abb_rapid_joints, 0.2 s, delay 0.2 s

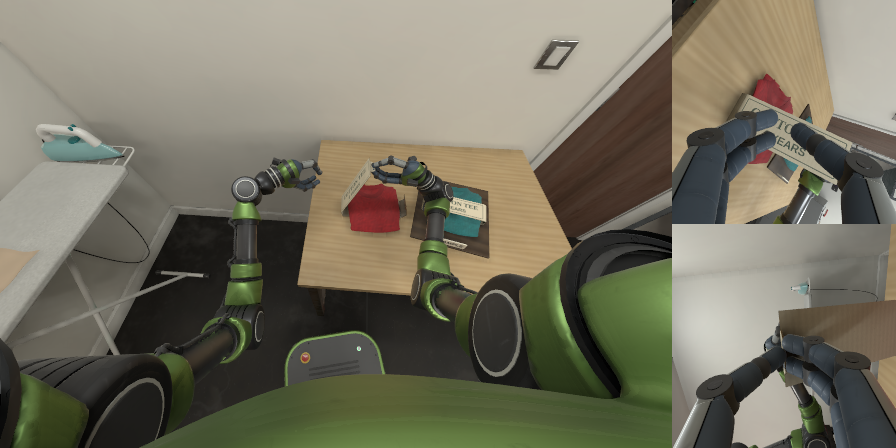R joints 24 18 75 132 -90 94, 614 -218 231, 36 93 3, 1 3 -100, 0, tips 0 -7 145, 12 7 146, -12 6 147. L joints -6 14 99 78 -57 116, 643 -25 191, 38 -71 -60, 28 -53 80, 12, tips 0 15 145, 12 -14 147, -12 -14 147. Torso joints 576. Base. Camera 101 -11 767, 51 -8 -85, -15 -99 0
T_ROB_R: MoveAbsJ [24.1,18.0,75.3,131.9,-90.1,94.5], vmax, fine, tool0;
T_ROB_R: g_MoveTo 0.0;
T_ROB_R: Set_thumb [0.0,-6.6,144.9];
T_ROB_R: Set_index [11.5,7.1,146.0];
T_ROB_R: Set_middle [-11.5,6.2,146.7];
T_ROB_L: MoveAbsJ [-6.2,14.5,99.4,78.2,-57.3,116.2], vmax, fine, tool0;
T_ROB_L: g_MoveTo 11.9;
T_ROB_L: Set_thumb [0.0,14.9,145.4];
T_ROB_L: Set_index [11.5,-14.1,146.5];
T_ROB_L: Set_middle [-11.5,-14.1,146.9];
Set_torso [575.9];
Set_base [0.0,0.0,0.0];

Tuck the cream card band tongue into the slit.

T_ROB_R: MoveAbsJ [18.4,16.3,76.7,134.3,-85.6,90.9], vmax, fine, tool0;
T_ROB_R: Set_thumb [0.0,7.3,138.0];
T_ROB_R: Set_index [11.5,-3.8,141.0];
T_ROB_R: Set_middle [-11.5,-5.1,141.0];
T_ROB_L: MoveAbsJ [-10.6,15.4,98.8,76.8,-53.7,117.0], vmax, fine, tool0;
T_ROB_L: Set_thumb [0.0,14.9,146.0];
T_ROB_L: Set_index [11.5,-14.4,146.6];
